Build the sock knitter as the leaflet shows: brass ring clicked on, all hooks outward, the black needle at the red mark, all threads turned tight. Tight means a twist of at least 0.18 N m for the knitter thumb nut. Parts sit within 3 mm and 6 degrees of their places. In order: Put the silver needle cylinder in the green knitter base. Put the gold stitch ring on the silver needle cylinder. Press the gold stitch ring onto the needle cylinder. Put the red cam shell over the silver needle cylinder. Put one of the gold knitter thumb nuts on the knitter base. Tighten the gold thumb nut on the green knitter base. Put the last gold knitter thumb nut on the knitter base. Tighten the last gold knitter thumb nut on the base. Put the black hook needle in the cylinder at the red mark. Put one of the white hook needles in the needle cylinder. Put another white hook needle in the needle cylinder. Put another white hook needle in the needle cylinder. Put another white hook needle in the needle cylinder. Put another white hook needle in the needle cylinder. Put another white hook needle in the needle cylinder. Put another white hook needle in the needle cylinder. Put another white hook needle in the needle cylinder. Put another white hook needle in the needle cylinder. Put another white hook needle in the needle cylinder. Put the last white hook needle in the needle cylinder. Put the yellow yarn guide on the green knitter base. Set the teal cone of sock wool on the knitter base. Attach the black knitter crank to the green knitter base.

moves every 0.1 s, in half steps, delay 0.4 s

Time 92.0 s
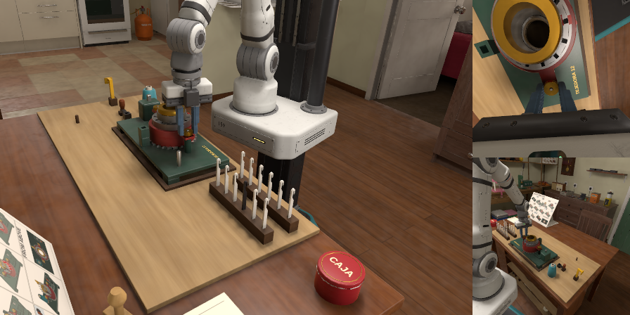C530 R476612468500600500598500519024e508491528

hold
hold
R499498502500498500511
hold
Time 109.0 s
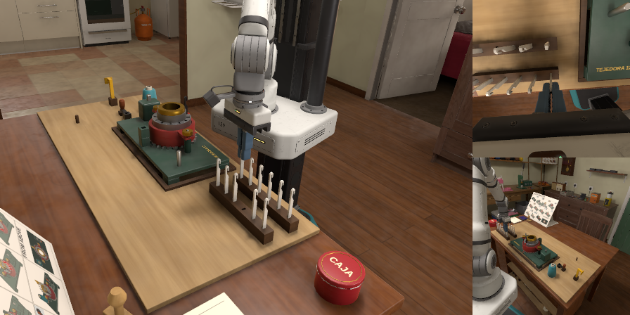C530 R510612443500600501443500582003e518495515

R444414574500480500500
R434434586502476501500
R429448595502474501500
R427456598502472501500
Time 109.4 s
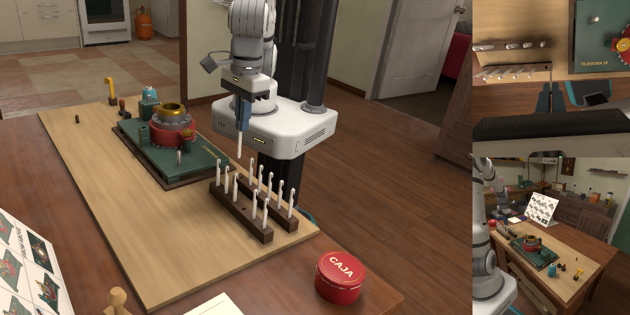C530 R506592449500600500439500579003e518490530

R426460600502472501500
R424464599502472501500
R423466601502472501500
R427476598502474501500
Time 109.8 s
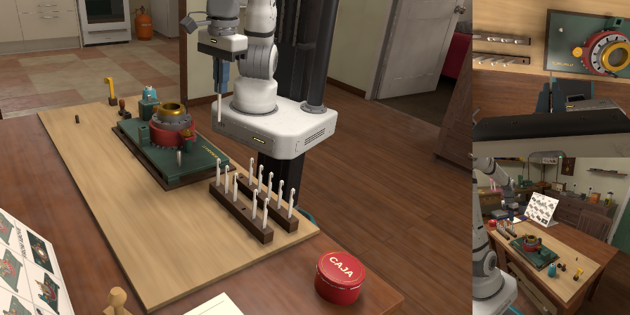C530 R492580467501600500426501567003e520487548

R432490590503476502500
R447512568503482502500
R464536544502488501500
R482556522
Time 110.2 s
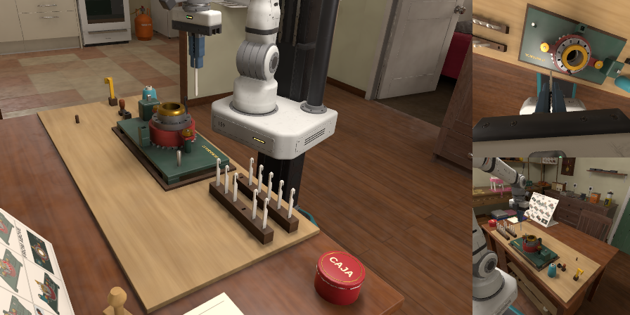C530 R479574484501600500415501553003e524487558

R493570508
R497566501
R500548500
R500528500499498502500
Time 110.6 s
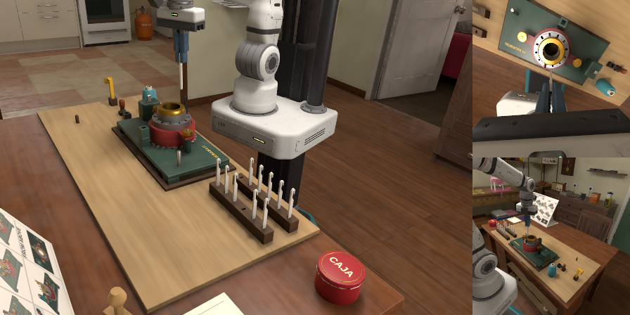C530 R469579497501600500410501543003e527487560

hold
R501502498500500500500
hold
hold
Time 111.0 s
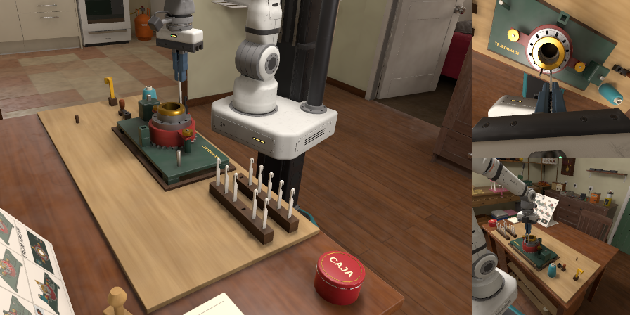C530 R469590497500600501410500543003e524487557

R498506499
R499514497
R501524498
R502530501
R500542500
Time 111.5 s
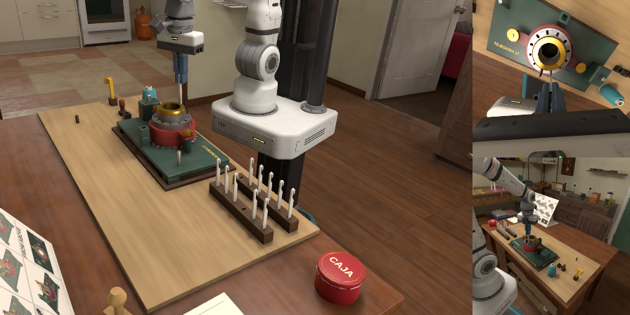C530 R469590497500600501410500543003e524487556

R500548500
R500544500
R500532500
R499516502
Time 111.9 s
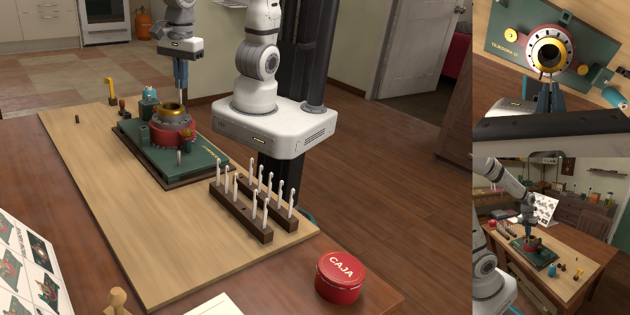C530 R469594497500600501410500543003e522487554

hold
hold
hold
R500500500500500500510
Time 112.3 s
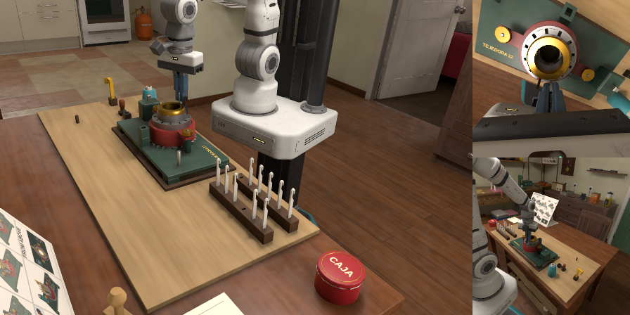C530 R469603497500600501410500543003e518487550

hold
hold
hold
hold
hold
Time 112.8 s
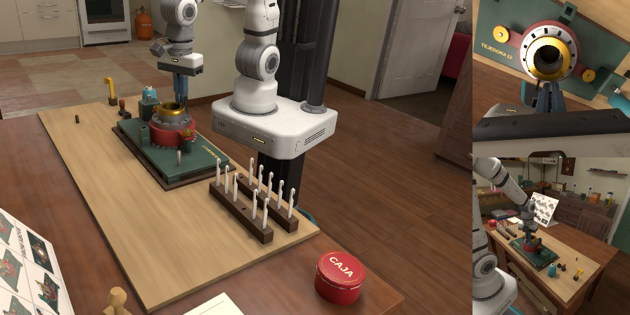C530 R469603497501600500410500543006e518487550

R500494500
R500482500
R501460498
R503434495
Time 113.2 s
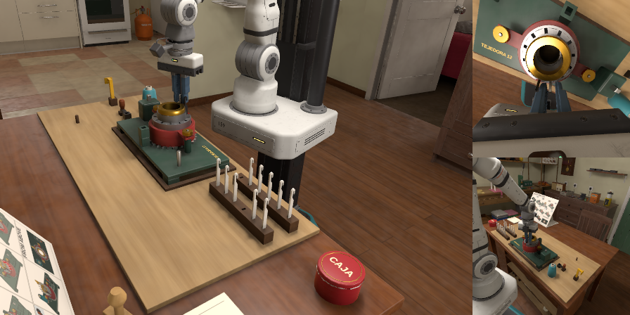C530 R469603497501600500410500543013e518487550

R509424482500504500500
R518432462500510500500
R529458433500516500500
R538488406500522500500
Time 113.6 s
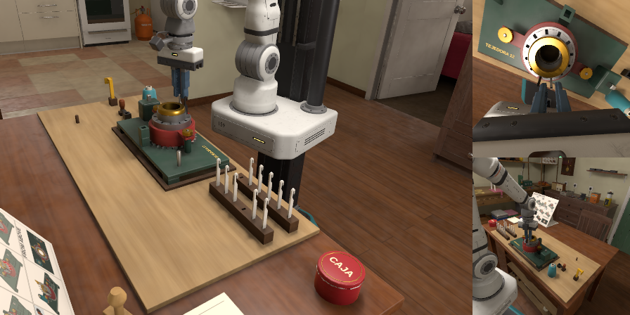C530 R469596496500600500410500543013e521487554

R545518391501526498500
R548538386501526498500
R549546385498526499503
R550548386498526499500
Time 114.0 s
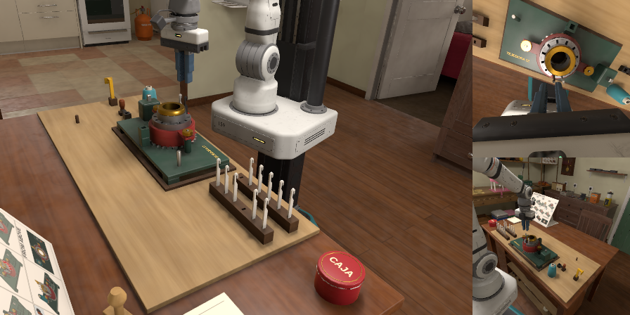C530 R473586487500600500413500550013e523487555

R549550387498528499500
R548552386498528499500
R545548394498526499500
R541542405498522499500
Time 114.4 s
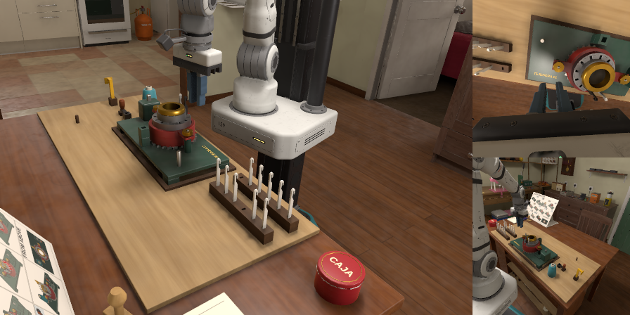C530 R485594461500600501426499567016e514489535

R530532427498516499500
R520522451498512499500
R511512474
R504506489
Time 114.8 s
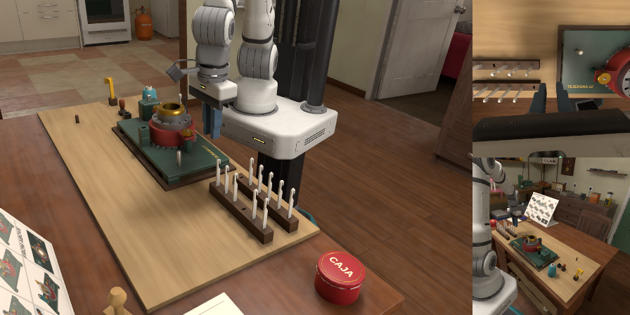C530 R493603442500600501437499578016e512493520

hold
hold
hold
hold
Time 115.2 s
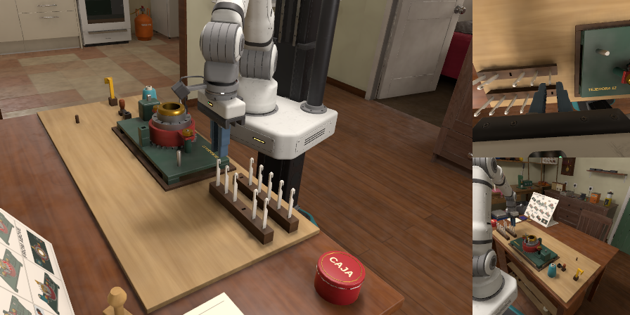C530 R497607433501600501443500582016e512498509

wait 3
R502508501
R502518501
R502530501
R502536501
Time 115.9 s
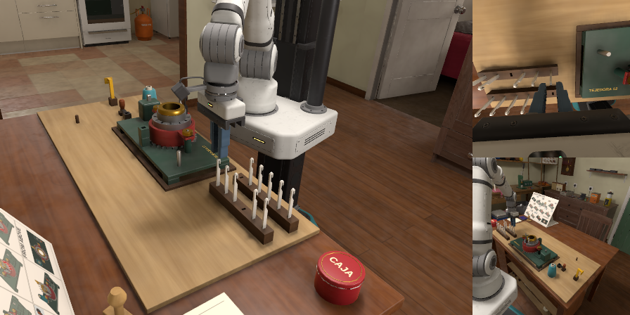C530 R497607433501600501443500582016e512498509

R502534501
R500524500499500502484
R499512502
R500504500500500500500
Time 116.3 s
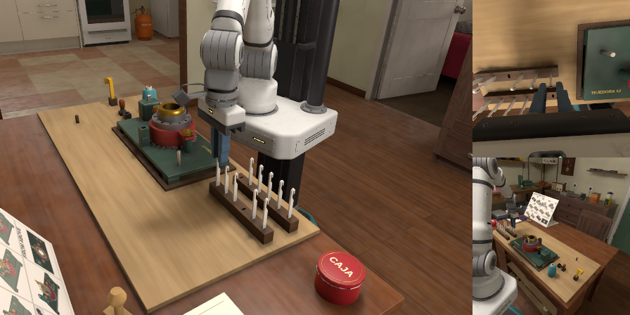C530 R497611434501600501443500582016e512499508

R500500500
R500498500
R500486500
R500466500
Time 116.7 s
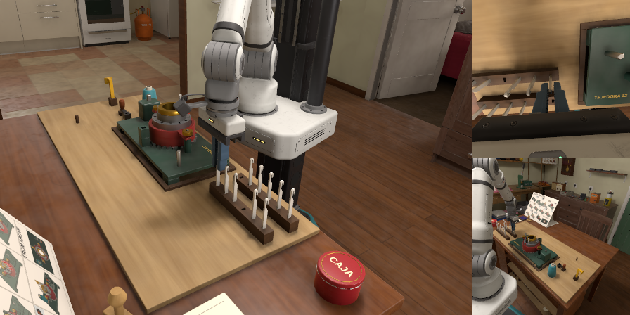C530 R497616434500600500443500582004e512500505

R498436503
R496408511500496500500
R486390531500486500500
R471388555500474500500
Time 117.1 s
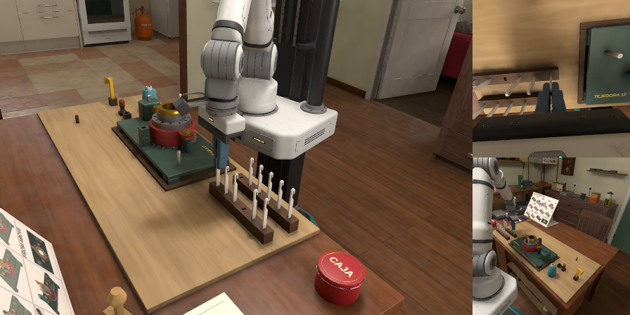C530 R497613433500600501443500582003e512499507

R457408584500462500500
R446432605502452501500
R440458618502446501500
R437474623502444501500
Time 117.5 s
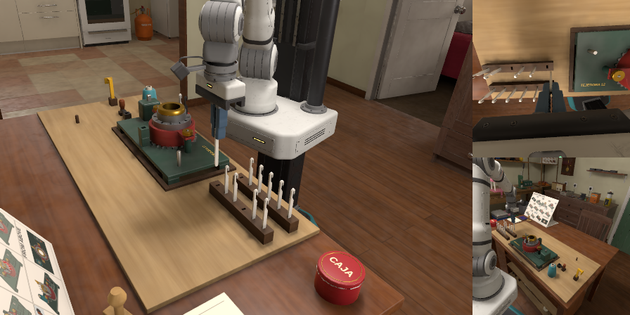C530 R494592439500600500435500576003e514493520

R434486624502442501500
R433492626502442501500
R434496624502442501500
R438498622502444501500
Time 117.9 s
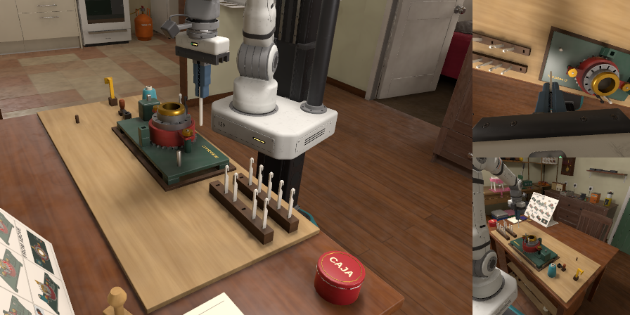C530 R482582462501600500413501549003e516488540

R446504605502452501500
R458514582501462503500
R473528549501476503500
R487540522
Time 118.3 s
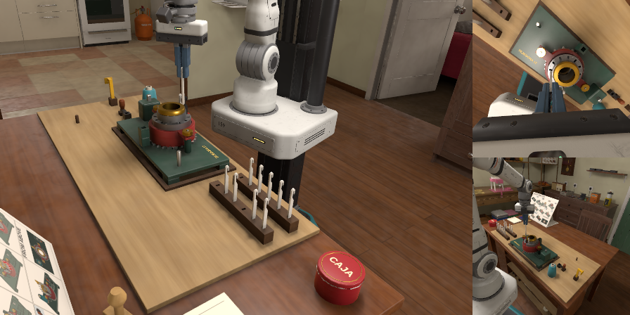C530 R469581486501600500401501510003e522487554

R496542507
R498536499502500501500
R500522500
hold
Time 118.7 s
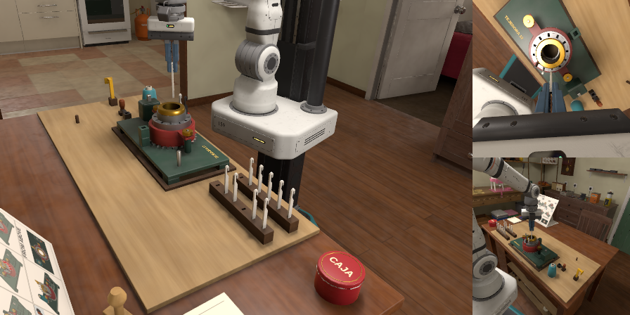C530 R463584498500600500400500492003e524487556

R500500500
hold
hold
hold
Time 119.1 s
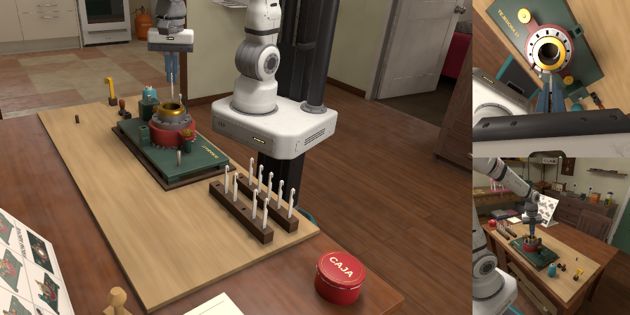C530 R463590498500600501400500492003e522487554

R500506500
R501514498
R501522498
R500530500
R499542502
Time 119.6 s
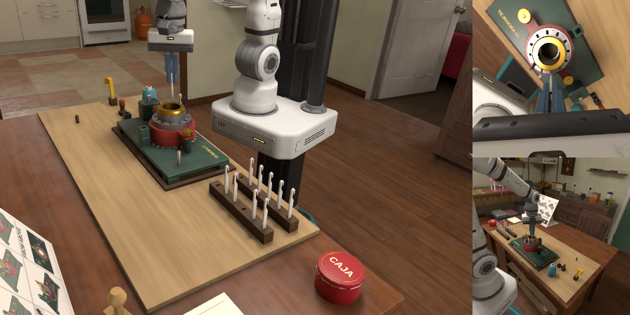C530 R463590498500600501400500492003e522487554

R499550502
R500544500
R500530500
R500516500
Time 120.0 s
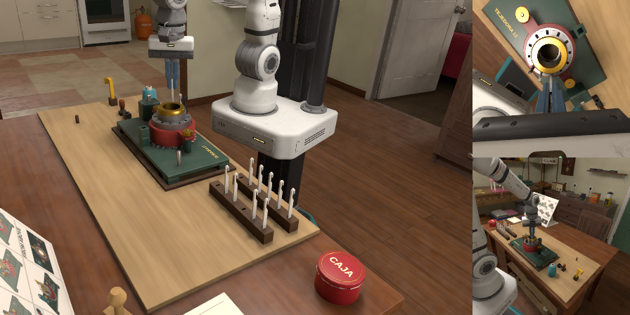C530 R463597498500600500400500492003e519487551

hold
hold
R500500500500500500510
hold
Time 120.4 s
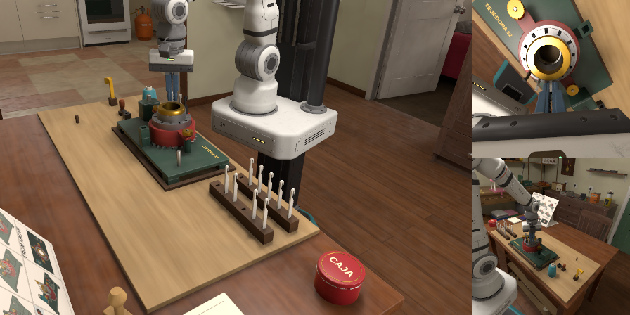C530 R463604498500600501400500492003e515487548

hold
hold
R500498500
R500488500
R500472500
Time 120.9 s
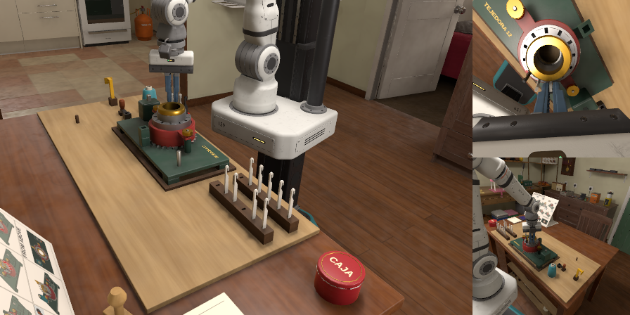C530 R463604498500600501400500492013e515487548

R501446498
R507426492500504500500
R521424477500512500500
R535438458501520498500
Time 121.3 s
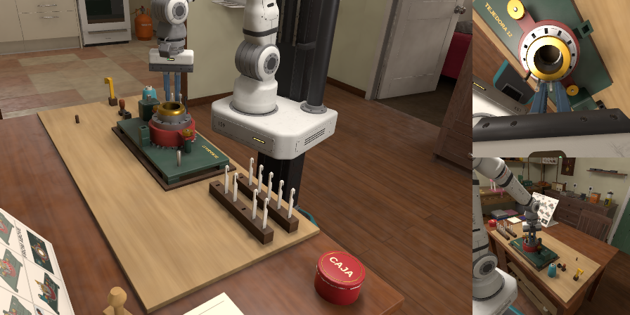C530 R463601498500600501400500492013e517487549

R555468433501530498500
R570496416498540499500
R579520405498544499500
R580534403498546499503
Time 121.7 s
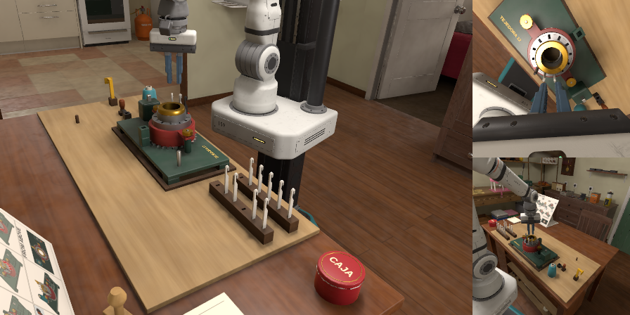C530 R466589495500600501400500497013e522487554

R578544402499546497500
R579544405499546497500
R579544405498546499500
R580544403498546499500
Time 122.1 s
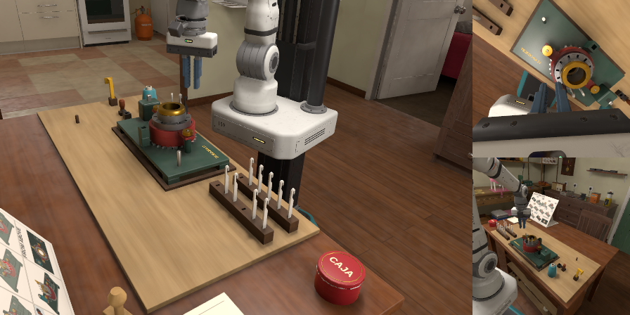C530 R482589476500600501404499528013e519487548

R581544404498546499500
R577542407498546499500
R569538418498540499500
R557534429499534497500
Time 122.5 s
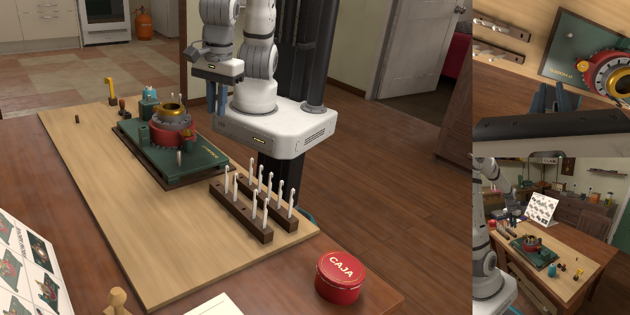C530 R498598457500600501418499557016e516489532

R540524449499524497500
R526514469498516499500
R513506487
hold
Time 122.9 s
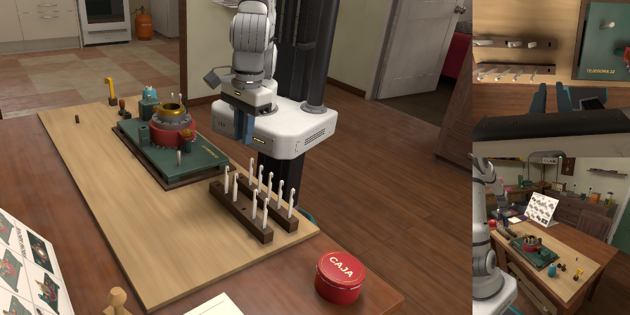C530 R512605440500600501438499578016e518494516

hold
hold
R498516499
R498532499
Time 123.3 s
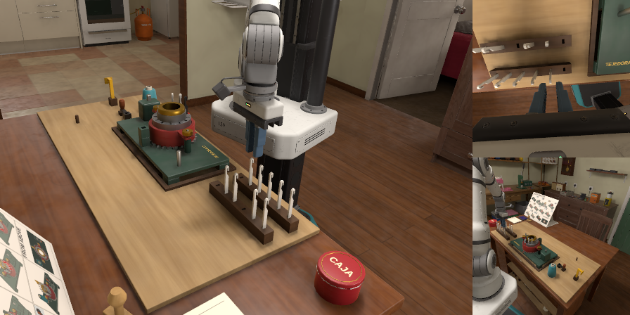C530 R516607436500600500443500582016e519496512

R498542499
R500538500500500500484
R500524500
hold
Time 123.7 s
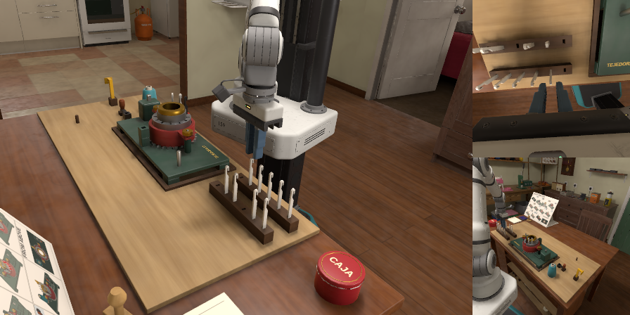C530 R515609436500600500443500582016e519496511

hold
R500498500
R500488500
R499474502
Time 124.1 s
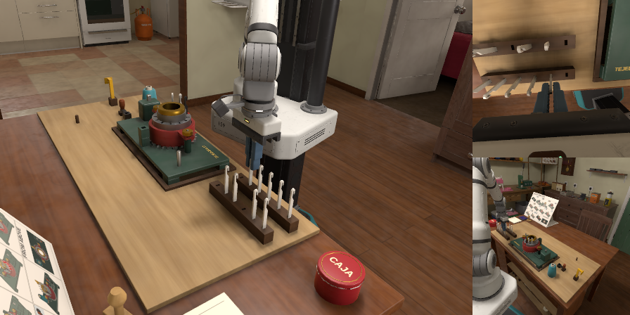C530 R515616436500600500443500582004e519498507

R499460502
R497454505500498500500
R482454517500486500500
R467456536500474500500
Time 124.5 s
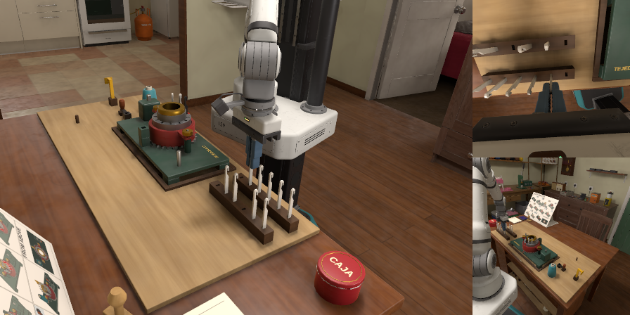C530 R515614436500600500443500582003e519498508

R444456557500458500500
R428456576502444501500
R418454586502436501500
R416456589502434501500
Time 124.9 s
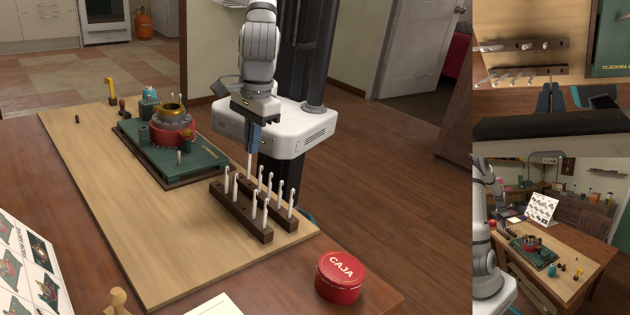C530 R513605438500600500438500579003e519495513

R415456591499434502500
R415456591501434503500
R415454591501434503500
R415456591502432501500
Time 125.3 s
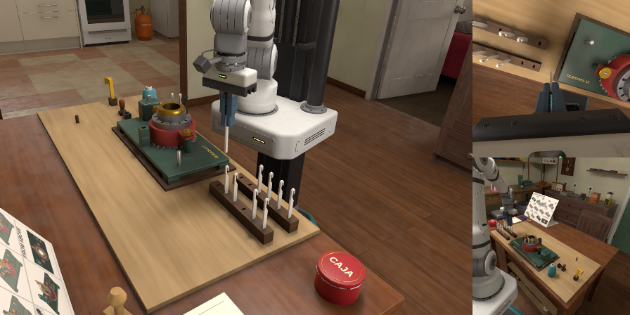C530 R498596453501600500413501549003e516490528

R414456593502432501500
R415456591502434501500
R418462586501436503500
R425472578501442503500
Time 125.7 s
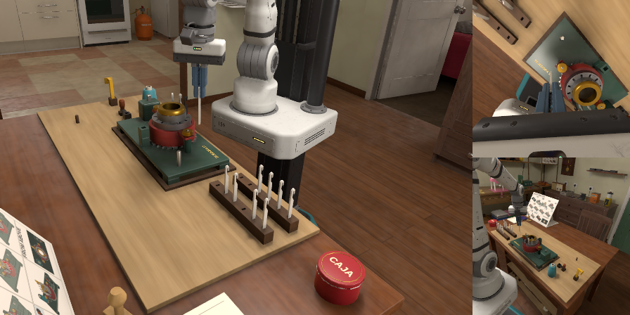C530 R479586473501600500400501498003e518487547

R442494561503454502500
R459516541503470502500
R477540519502484501500
R491554506
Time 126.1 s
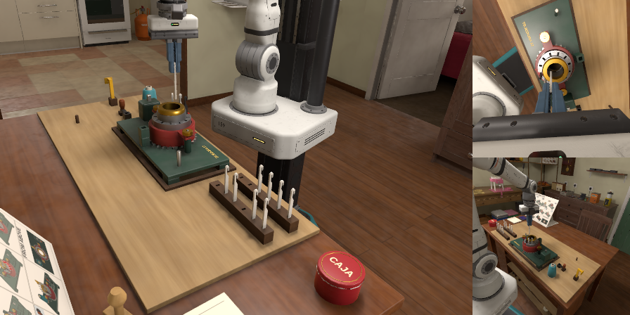C530 R464579489501600500409501460003e521487553

R499552502
R500538500
R500518500
R500506500
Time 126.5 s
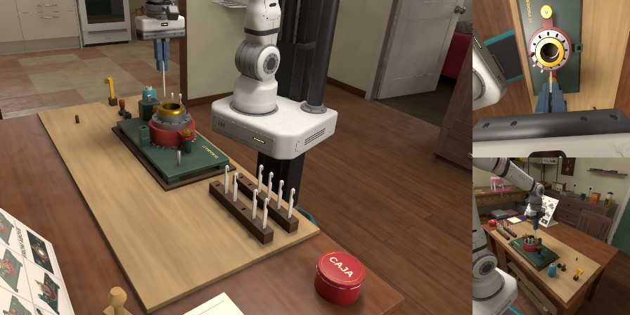C530 R457585496501600501418501443003e519487552

hold
hold
R500506500
R501512498
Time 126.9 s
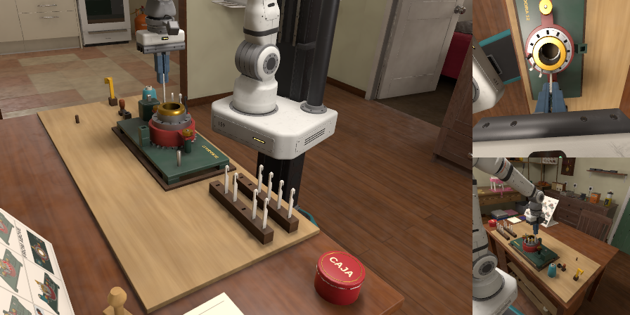C530 R457590496500600501418501443003e517487550

R501522498
R500530500
R499542502
R499550502
R500544500
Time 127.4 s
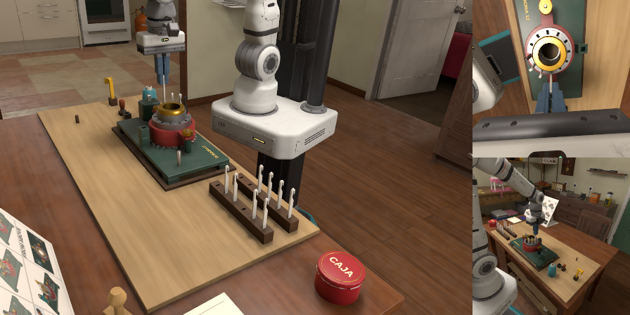C530 R457591496500600501418501443003e517487550

R500532500
R500516500
hold
hold
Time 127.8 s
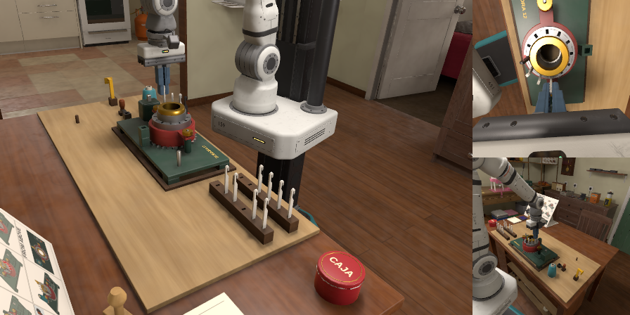C530 R457599496500600501418501443003e513488546

R500500500499500502510
hold
hold
hold
R500498500
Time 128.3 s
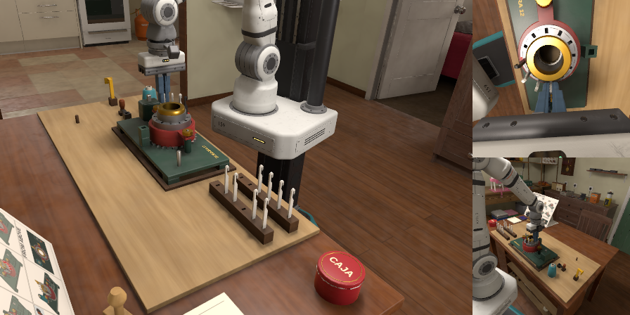C530 R457604496500600501418501443003e511488545

R500486500
R500474500
R501464498
R503464495500504500500
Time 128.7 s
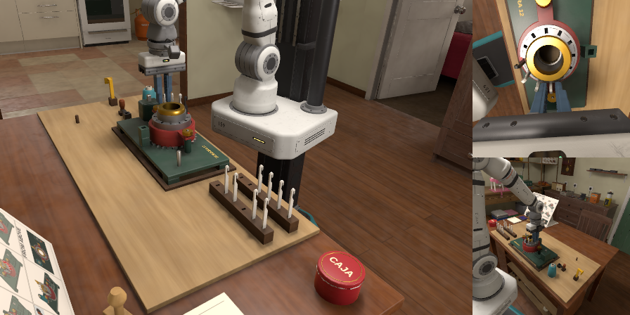C530 R457604496500600500418500443013e512488545

R514474476501516498500
R530486455501530498500
R545500429500544500500
R557510410498556499500
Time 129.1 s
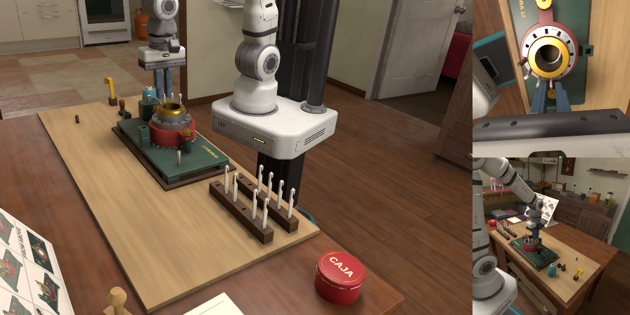C530 R457598496500600500418500443013e515487547

R564518398498566499500
R567520393498570499503
R569520390498570499500
R571520391498570499500
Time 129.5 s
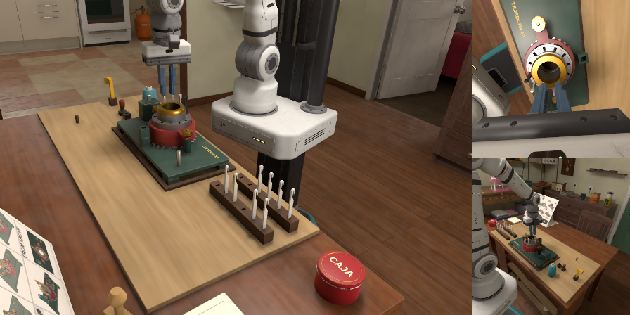C530 R463596488500600501409500460013e514487546

R569522390499570497500
R570522393499570497500
R568522392498570499500
R567520393498568499500
